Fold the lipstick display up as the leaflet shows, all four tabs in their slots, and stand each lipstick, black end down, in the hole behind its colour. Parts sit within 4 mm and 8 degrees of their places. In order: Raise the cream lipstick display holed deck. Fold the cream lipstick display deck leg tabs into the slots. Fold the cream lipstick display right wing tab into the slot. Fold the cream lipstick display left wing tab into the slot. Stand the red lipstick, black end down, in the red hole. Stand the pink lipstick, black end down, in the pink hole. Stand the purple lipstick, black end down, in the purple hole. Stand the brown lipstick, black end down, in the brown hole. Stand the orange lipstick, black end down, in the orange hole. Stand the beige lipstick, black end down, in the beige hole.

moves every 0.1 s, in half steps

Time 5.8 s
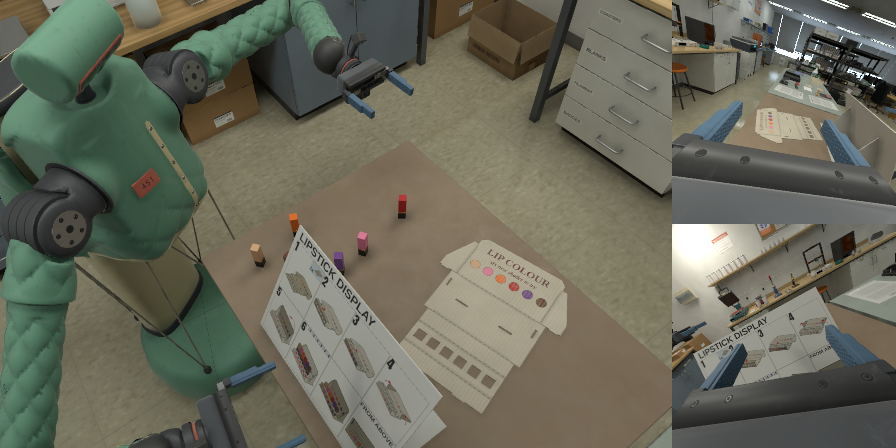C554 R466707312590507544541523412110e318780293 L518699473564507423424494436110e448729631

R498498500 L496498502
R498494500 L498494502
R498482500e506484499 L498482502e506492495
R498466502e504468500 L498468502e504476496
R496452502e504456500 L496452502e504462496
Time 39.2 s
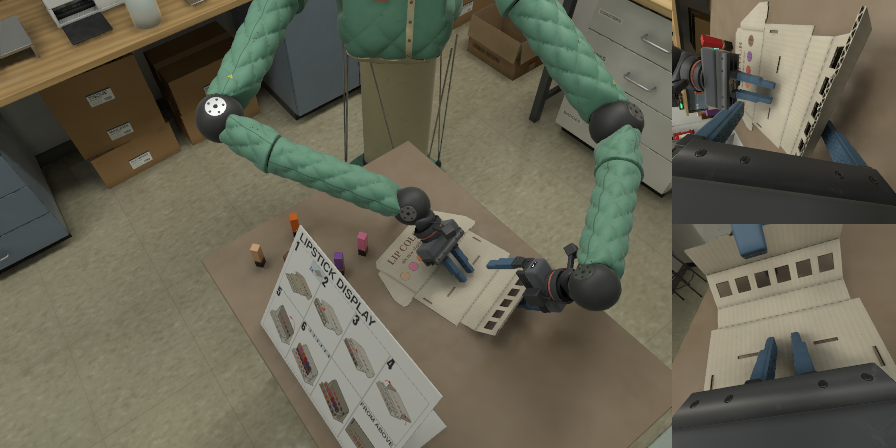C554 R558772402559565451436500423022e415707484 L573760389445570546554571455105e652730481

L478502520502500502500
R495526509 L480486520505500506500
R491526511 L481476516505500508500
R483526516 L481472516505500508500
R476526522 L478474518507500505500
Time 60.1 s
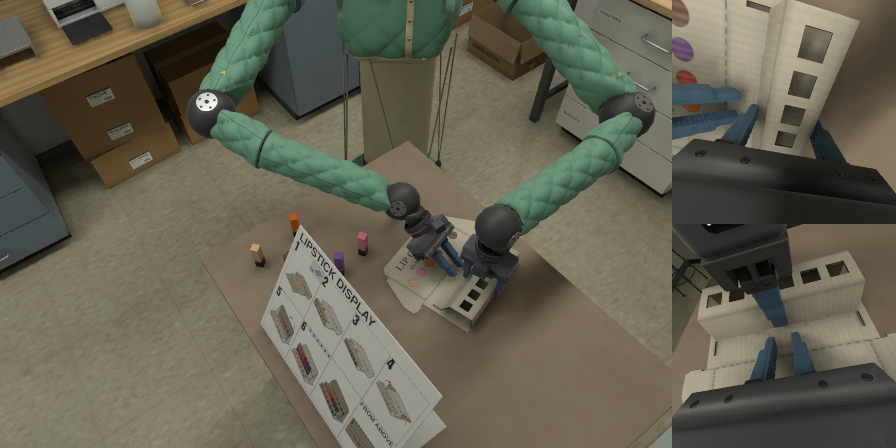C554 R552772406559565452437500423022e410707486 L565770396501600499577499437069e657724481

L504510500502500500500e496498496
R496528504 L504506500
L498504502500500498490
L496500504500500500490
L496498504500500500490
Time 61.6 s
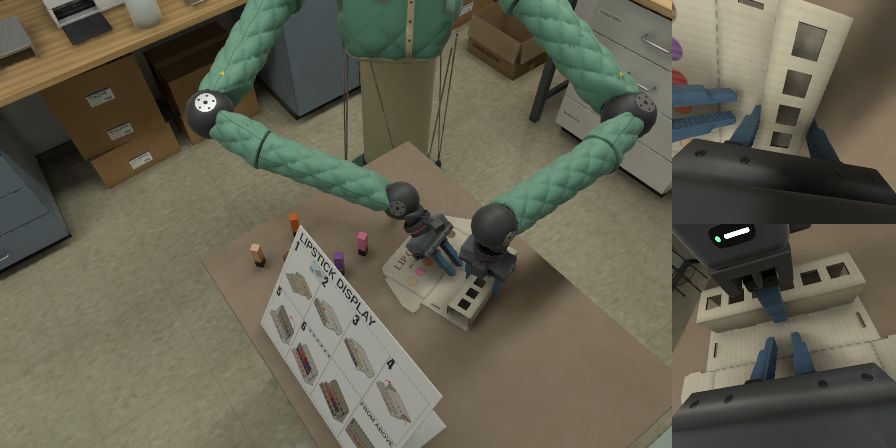C554 R552772406559565452437500422022e409707486 L565771396504600496578494437057e657723481

hold
R491514509509512509478 L493510507500500502500
R484500518513526513500 L495508507
R480484522515532515500 L497502506500500500500
R478466524513532513500e511478489 L500494502
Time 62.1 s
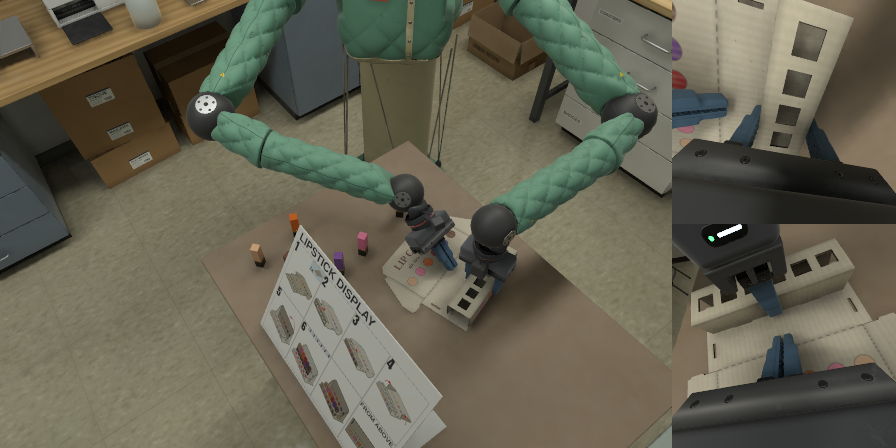C554 R549771408547572449426501432000e409707486 L565771396504600496578494437057e657723481

R471444529509524509500 L515472492
R461434538507514505500 L532448479
R450426545 L547424465
R448434547500502502500e454462519 L550420461
R450458543 L552420459
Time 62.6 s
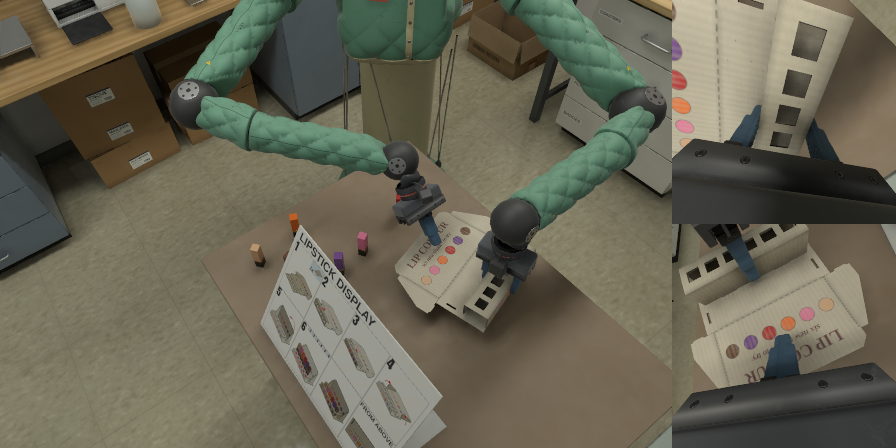C554 R539756417538576447419500442000e400697489 L574758389504600496577495437057e660717480

R461490534 L547434463
R494514505 L530466475
R532522475 L511502491
R539514470 L500544500
R530498477e536500478 L498574502e486528501
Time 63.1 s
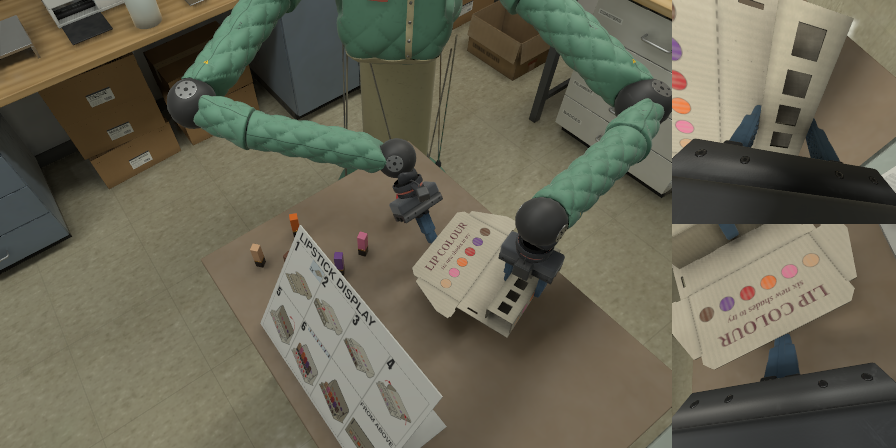C554 R539758417537577448419500442000e401699488 L582753383505600496578493437057e662713480

R537480472e544490474 L489584509
R550474461 L487574511
R560466452 L489550509
R563460448 L494526505
R565460445e581482462 L496506502
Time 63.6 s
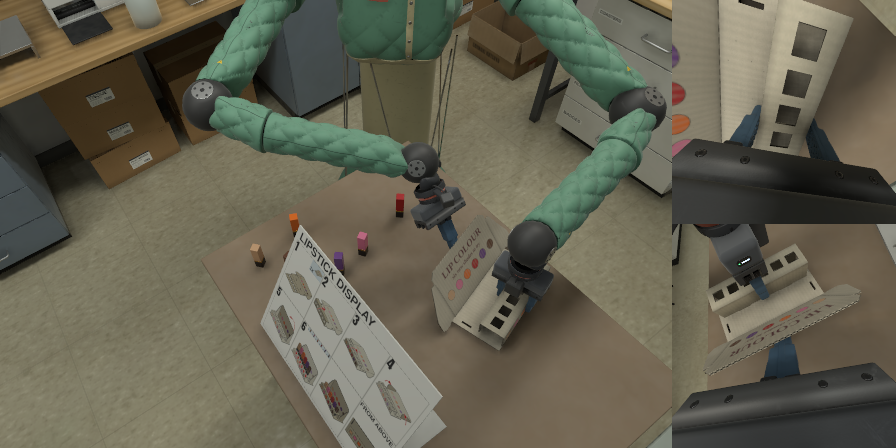C554 R551751407537577448419500442000e413695481 L581770383504600497578495437057e661719482

R565468447
R554480457
R537490472 L496498504498500498500
R502496500
R465502530
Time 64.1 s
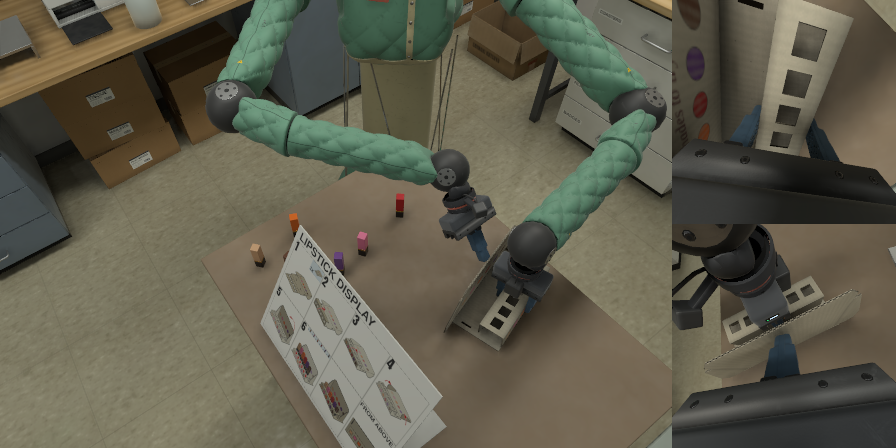C554 R563747398537577448419500442000e426692476 L580770383504600496577495437057e661720482

R439514550e442516524 L496498504
R433524557e438522528
R435534555e441526530 L498498502
R441540552e447528529
R454528541
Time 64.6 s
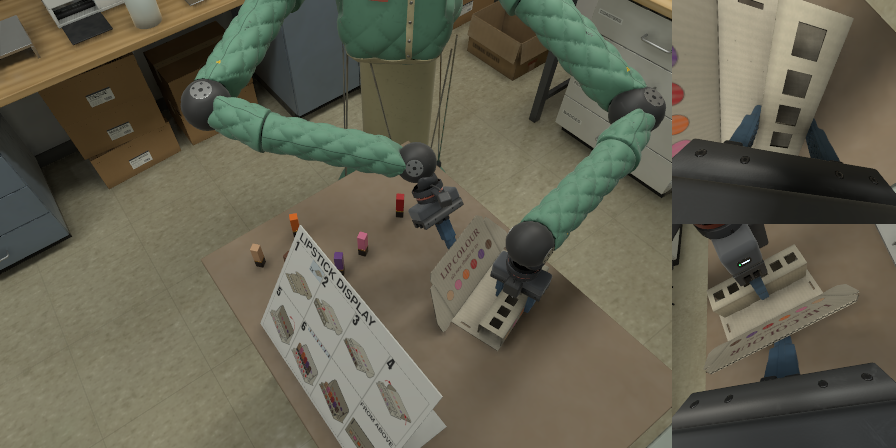C554 R547754410537576447419500442000e409696483 L580771384505600496578494437057e661720482

R467512531 L500498502500500500521
R482500518
hold
hold
hold
hold
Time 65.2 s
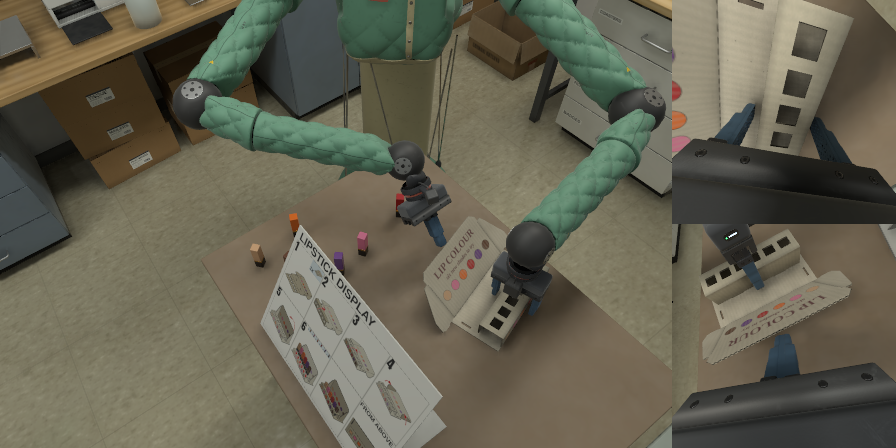C554 R543756414537576447419500442000e404697486 L580771384504600496578494437078e661720482

R486484505507508491536 L498462502502500502500
R475472507512518483500 L498428502502500504500
R464466503516524478500 L497402510502502504500
R466472499518524478500 L499406526500502498500
R471476491518524478500e487514511 L503414548491500489500
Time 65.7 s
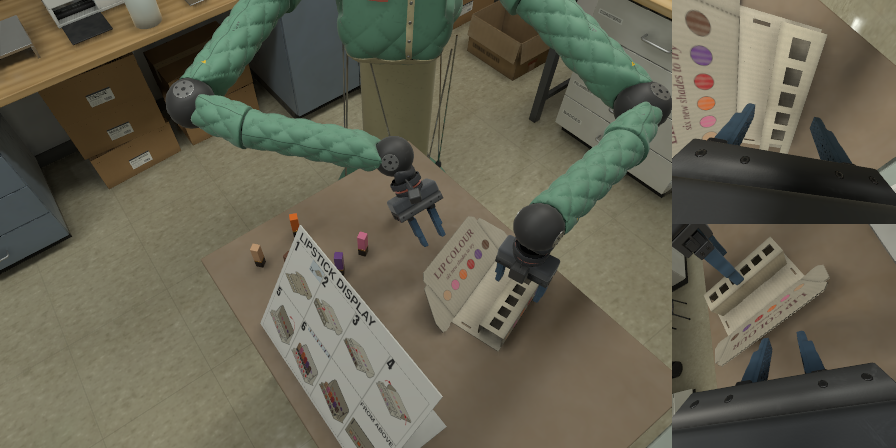C554 R537750414540577450412517455036e398699490 L580755386503600497577496436078e663714481

R476482484518526478500e491516509 L505428570482500478500
R480486482518526476500e495522509 L506436584477500472500e529470511
R482490480518524476500 L502442584477500472500e525466508
R480492476518524478500 L496448585477500472500e518450500
R477492472516524478500 L486460586477500470460e513436493
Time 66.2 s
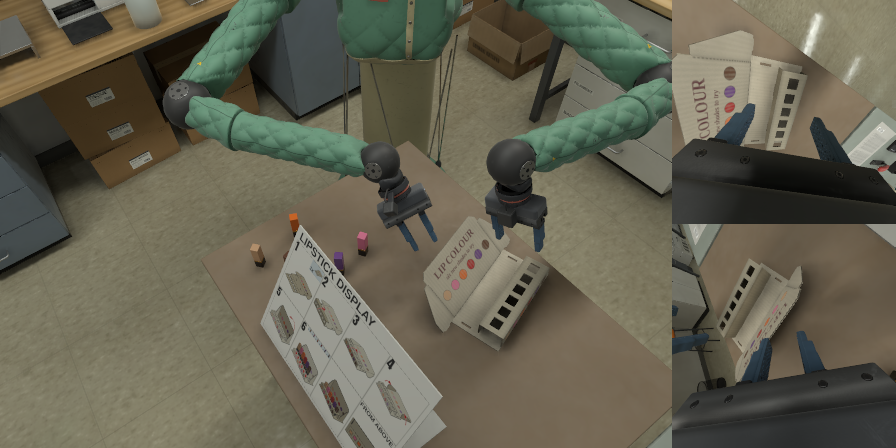C554 R532748409545576453411540480036e395703493 L581739405525594478573467440078e672704485

R477492472516524476500 L474480587477498472460e498430482
R477494472518524476500 L462500588479498474460e483430472
R481490472518524478500 L452518585482500476479e464430459
R481492472516526478500 L447530579484500477500e443434449
R483494473516526478500 L447532574484500479500e430432445
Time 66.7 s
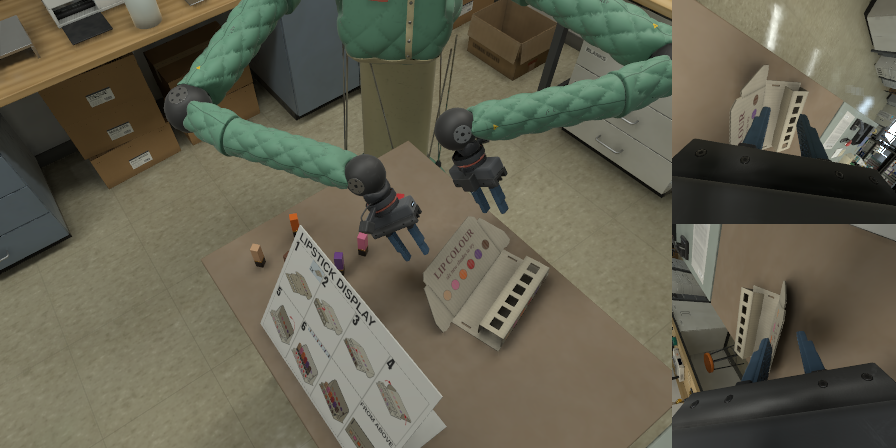C554 R527746401550574455419559507036e394709495 L571740426546580462562440449036e668685478

R483498473516524478500e510516499 L452530567486500481500e422434443
R487500469518524478500e516528498 L461528554488500483500e423446451
R491506467518524476500e520536498 L474528541491500487500e434464460
R497512466516524478500e524538498 L492524519495498492500e460478478
R499512468514522481500 L504518502e483482490
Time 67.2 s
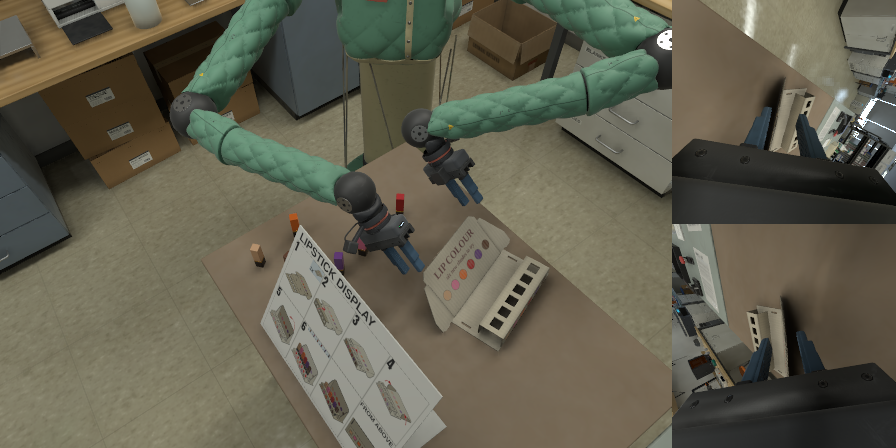C554 R524748392554571455437570533036e396715496 L564748438556569454554428456036e653672468

R500512476511518485500 L508508495500500500500
R500508484509514489500
R499502494
hold
hold
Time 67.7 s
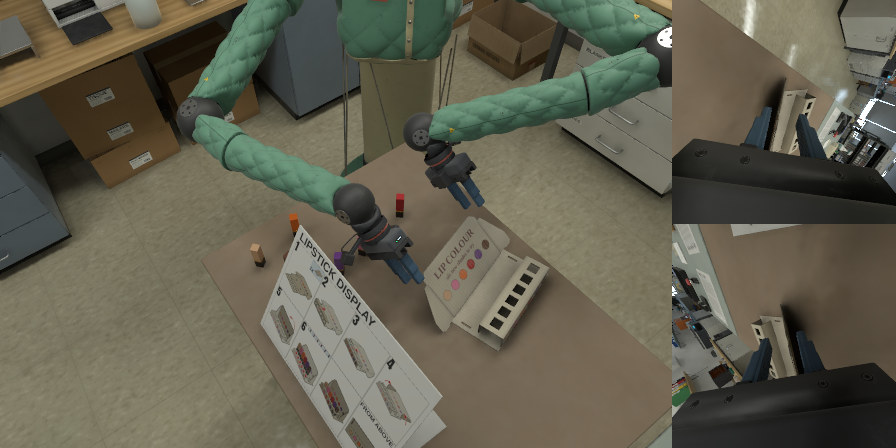C554 R524750388555570454446572544036e398718496 L565750437556569454554428456036e653671468

hold
R500498502
hold
hold
hold
R512520495498500498490 L510522495498500498490e487484493
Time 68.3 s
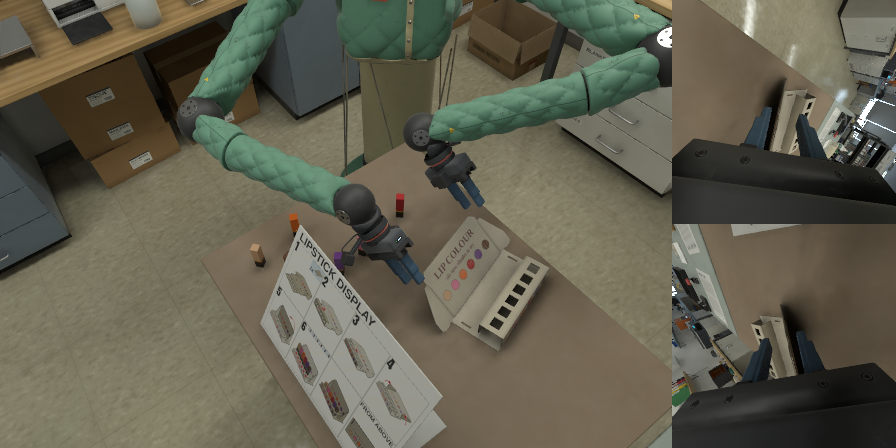C554 R524750387555570454446572544036e399718496 L565750437556569454554428456036e653671468

R527544483498500496500 L525546486e487488495
R536558476 L534554477498498498500e500506500
R537548470 L537548472e511520505
R536542474 L535542472500500500500
R530530479 L530530479
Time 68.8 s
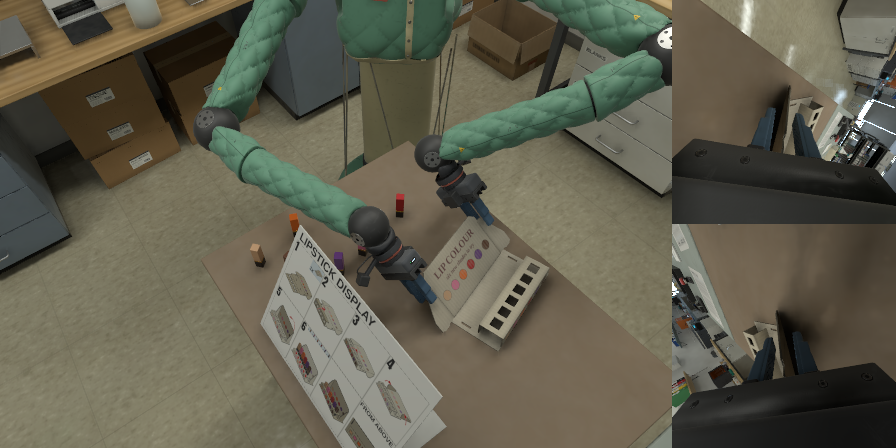C554 R533763381557568454447573543026e409724493 L573762431557568454553427457026e655671469

R515518490 L517518490
hold
hold
R496494502500500500474 L496496502500500500474
hold
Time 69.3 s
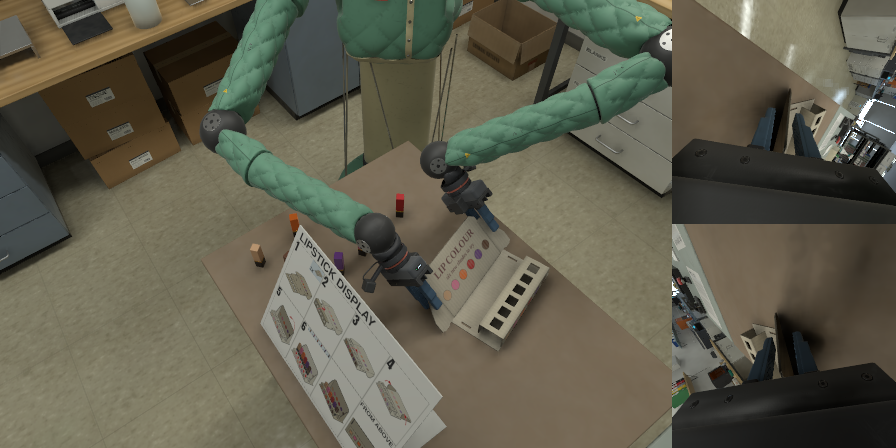C554 R535765380557568454447573543026e411725492 L575765429557568454553427457022e656672470

hold
R500498502
R498504504500500500500
hold
hold
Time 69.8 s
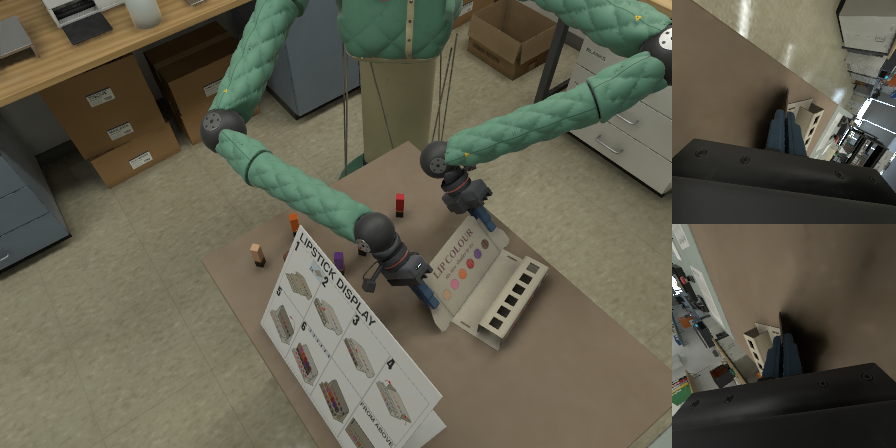C554 R535765379557567453448574542002e411726492 L575764429557567453552426458002e656672470

R500502502495490509500 L498500502510510497500
R500500502488480517500 L500498500519520490500
R502498500482474522500 L502496498525526486500
R502498502482474522500 L502496498525526486500
R504498502482472522500 L502496498525528486500
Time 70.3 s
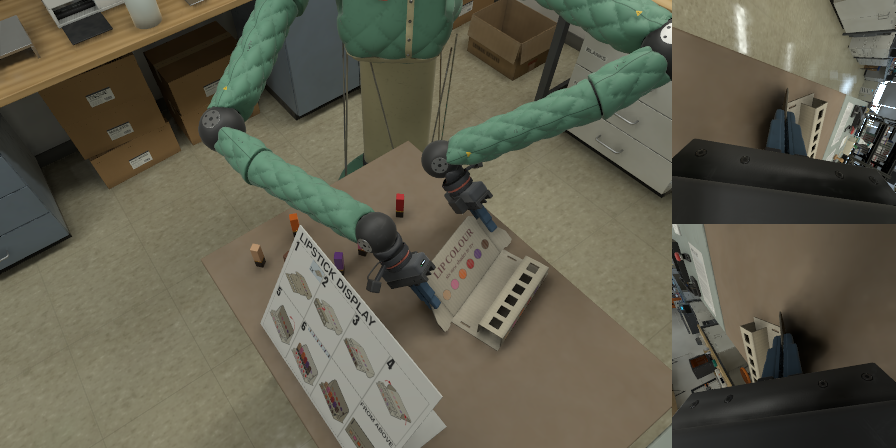C554 R536764379557568454435571525002e412722490 L576763429557568454538429441002e656668470

R504498502480472524500 L502496496527528485500e492476497
R504498502482472524500 L502496496527528487500
R504498502482472526500 L502496496527528487500
R506498501484472526500 L502496496527528489500
R506498501484472526500 L501496494527530489500
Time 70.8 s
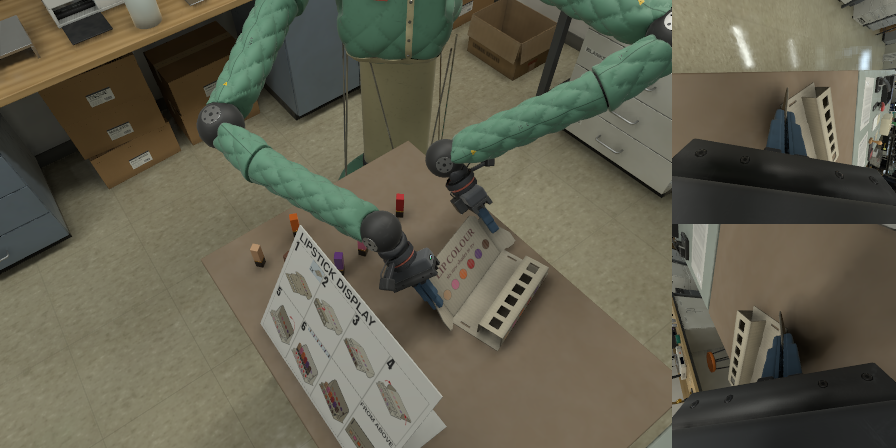C554 R538762378555571456419559495002e413716487 L577762427554571456513441420002e656662470

R506498501486472525500 L499498494527530491500
R506498501486472525500 L499498494527530491500
R508500501486470525500 L499498494527530493500e498482502
R508500503488470525500e530468477 L501498494527530493500
R508500503489470527500e534470477 L501500494528532495500e515506509
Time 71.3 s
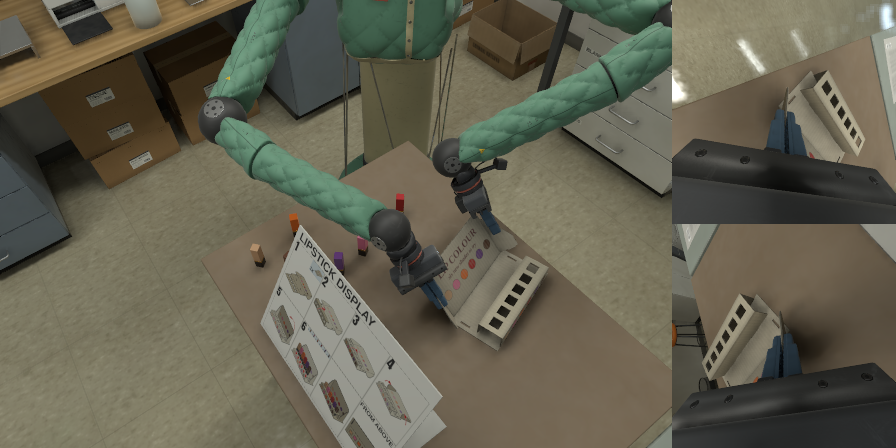C554 R539761378550577460414540468002e416709483 L577760425550577459487460409002e657656472

R508500503491470527500 L501500494528530497500e525528512
R510500503493470527500 L501500494526530497500
R508502503493470527500 L501500494526532497500
R508502503492470525500 L501502494526532497500
R508502503494470525500 L501502494526532499500
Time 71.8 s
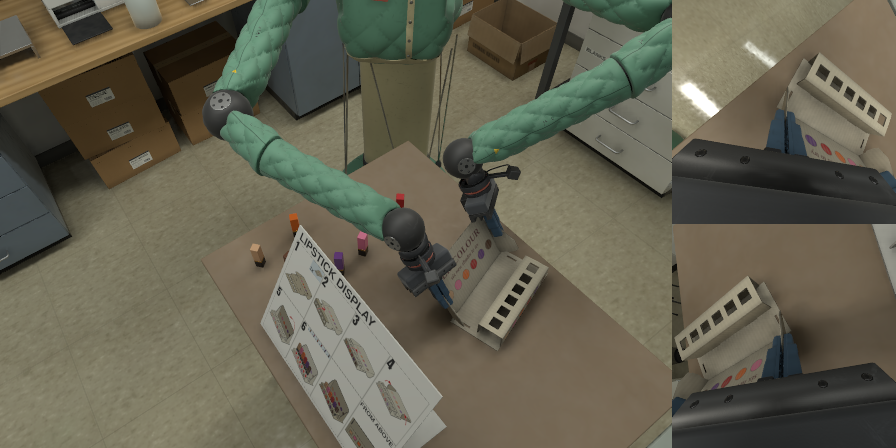C554 R542760378543584466420518443002e422701479 L578759423542584465462482409002e662656475

R510502503497468526500 L501502494526532501500
R510504503499468526500 L501504494524532504500
R510504501500470524500 L501504494522530504500
R510504501502474524500 L503504494523528508500
R512506497510484525500 L507506493522518516500
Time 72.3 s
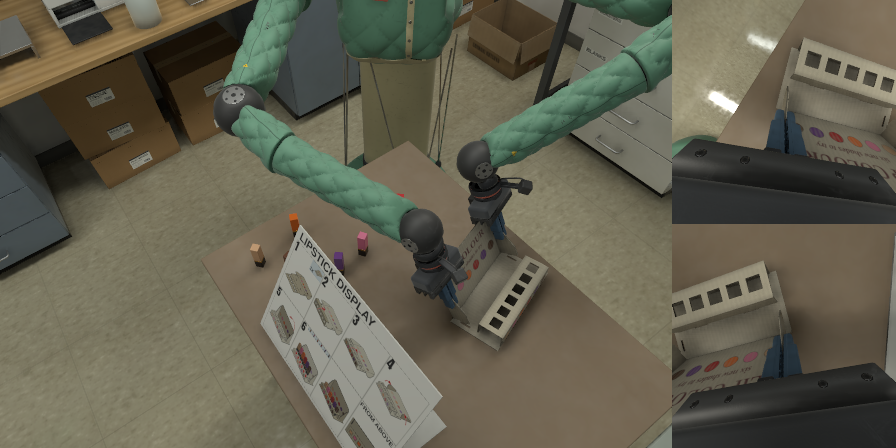C554 R544759378532591475435502424002e432695475 L579759420532591474440499420002e667655479

R512508495517494527500 L509506493520508522500
R514508495518498524500 L511508493518502524500
R512508495516500523500 L510508495516502521500
R508510495514500519500 L508508495514502519500
R508510497514500517500 L508510495514502517500
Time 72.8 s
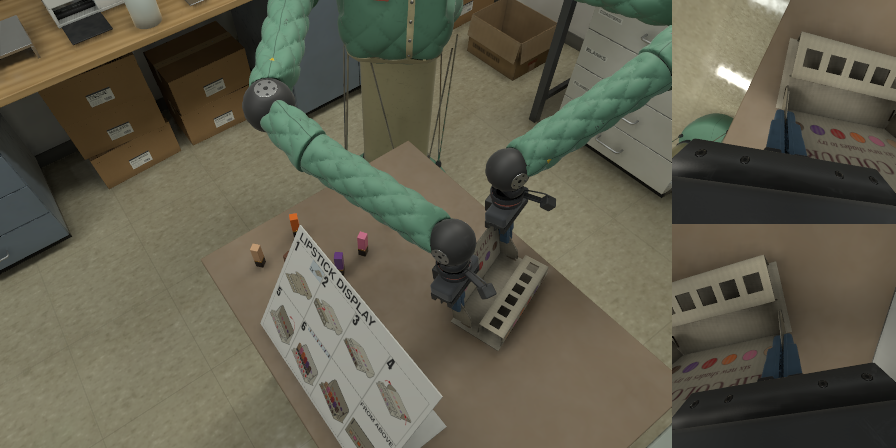C554 R547759376513599490437500422002e450689470 L581759418513599490437500422002e675659484

R506510497512500515500 L506510497512500515500e506516503
R504512500509500511500 L506510497509500511500
R504512500507500511500 L504510500507500509500
R504512500507500509500 L504510500507500509500
R504512500507500509500 L504512500507500509500
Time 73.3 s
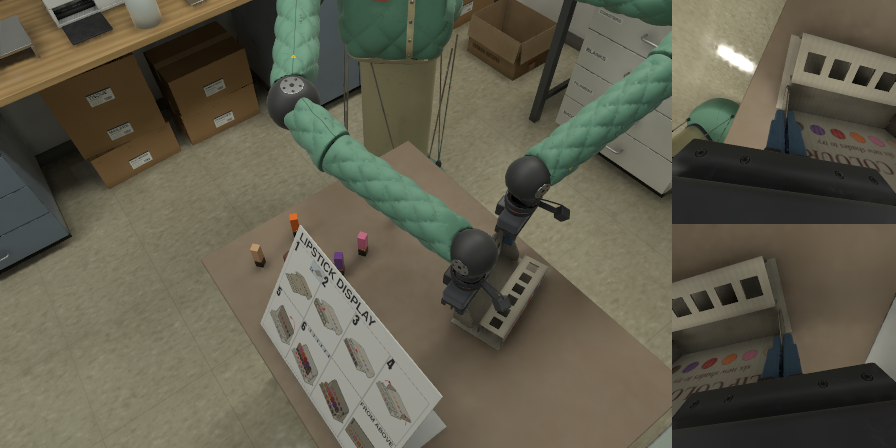C554 R549760374501600499437500422002e464687469 L583759417501600499437500422002e679661487

R504512500507500509500 L504512500507500509500
R502512502505500506500
hold
hold
R496498504 L498498502500500500500
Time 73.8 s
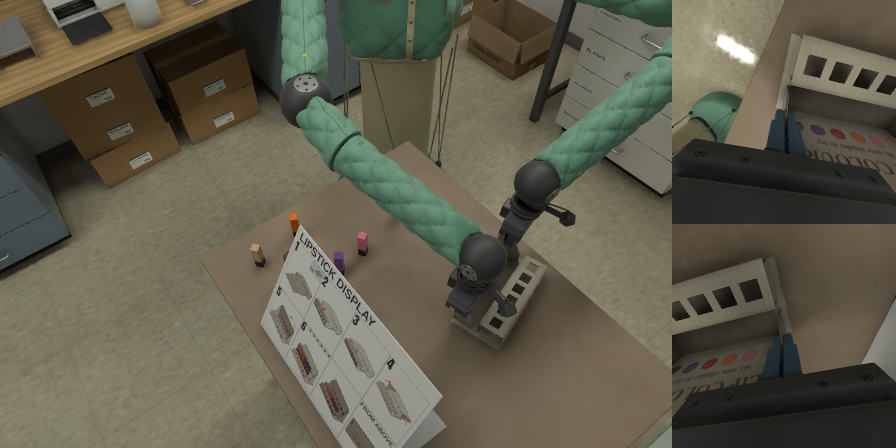C554 R549760374497600503437500423002e470687469 L583759416496600503437500422002e680662488

hold
hold
hold
R497494506 L498494504
hold
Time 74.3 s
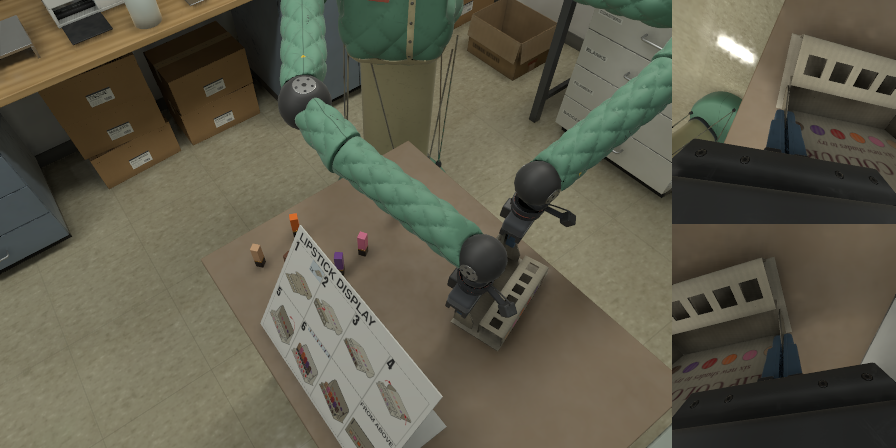C554 R549760374497600503437500423002e469687469 L583759416496600503437500422002e680662488

hold
R498496504
R498496504500500500523 L498498502500500500523
hold
hold
